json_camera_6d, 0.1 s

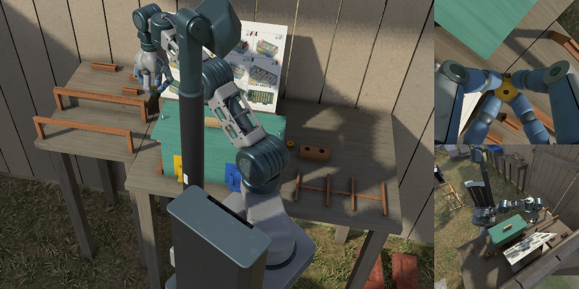R -210 -190 1604, -2 71 70, -97 -19 17, 20, tips 0 -20 155, 20 0 155, 0 19 155, -21 0 156. Base. Camera 1223, 2 -71 -70
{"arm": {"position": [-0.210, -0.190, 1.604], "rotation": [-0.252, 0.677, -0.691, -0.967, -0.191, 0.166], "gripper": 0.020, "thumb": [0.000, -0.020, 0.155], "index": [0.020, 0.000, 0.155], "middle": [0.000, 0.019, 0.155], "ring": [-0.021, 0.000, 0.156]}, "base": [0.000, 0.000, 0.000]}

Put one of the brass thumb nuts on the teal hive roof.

{"arm": {"position": [-0.205, -0.185, 1.593], "rotation": [0.042, 0.704, -0.709, -0.999, 0.015, -0.044], "gripper": 0.005, "thumb": [0.000, -0.003, 0.147], "index": [-0.006, -0.001, 0.140], "middle": [0.000, -0.006, 0.140], "ring": [0.006, -0.001, 0.139]}, "base": [0.000, 0.000, 0.000]}
